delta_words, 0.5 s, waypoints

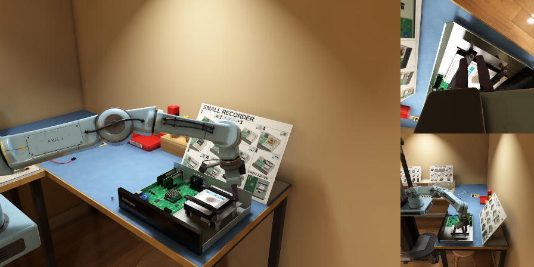R 119 552 906, 17 98 0, 1 0 -100, 16. Base. Camera 656, 1 37 93, 100 -2 0

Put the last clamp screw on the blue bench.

R right 1 down 16 near 3 tipaway 0
